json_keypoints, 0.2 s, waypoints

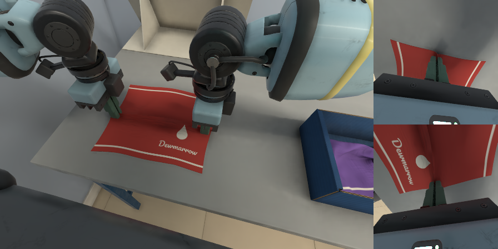R 459 30 25, 0 0 -100, 100 3 0, 2. L 451 259 25, 0 -1 -100, 100 4 0, 2. Base. Head 14 55. Camera 230 18 361, 55 14 -82, 24 -97 0
{"right": {"points": [459.1, 29.6, 145.0, 448.2, 29.4, 24.9, 470.6, 30.1, 25.0]}, "left": {"points": [450.7, 259.5, 144.9, 462.4, 258.9, 25.0, 439.9, 258.1, 24.9]}, "base": [0.0, 0.0, 0.000], "head": [0.246, 0.962]}

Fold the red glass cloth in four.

{"right": {"points": [459.1, 29.8, 163.0, 448.6, 29.4, 42.9, 470.2, 30.1, 43.0]}, "left": {"points": [450.2, 260.8, 162.9, 461.0, 259.9, 43.0, 440.7, 259.2, 42.9]}, "base": [-0.1, -0.2, 0.000]}
